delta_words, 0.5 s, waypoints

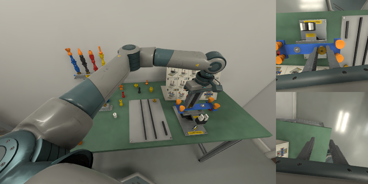R 784 347 315, 0 100 0, 8 0 -100, 52. L 294 427 357, 0 100 0, -98 0 -19, 28. Base. Head 26 42. Camera 579, 0 67 74, 100 0 0

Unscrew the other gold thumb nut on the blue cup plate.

R right 0 L left 1 away 1 ccw 72 close 28 B500500500
